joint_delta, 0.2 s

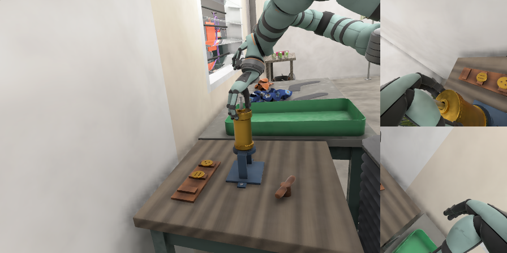R joints 108 90 -69 113 112 -91 78, 540 -278 294, 0 0 -100, 100 0 0, 81, tips 13 -10 103, 18 89 104, 3 90 105. L joints 140 25 -114 84 140 -107 169, 543 20 195, 0 0 -100, -49 -87 0, 53, tips 13 -6 105, 18 -72 105, 3 -72 105. Torso joints 150. Camera 459 694 391, 32 -89 -31, -95 -29 -14

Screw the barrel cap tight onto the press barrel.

R500498500499500499501500 L466579566611323568358484t501483498i500510499m500506499
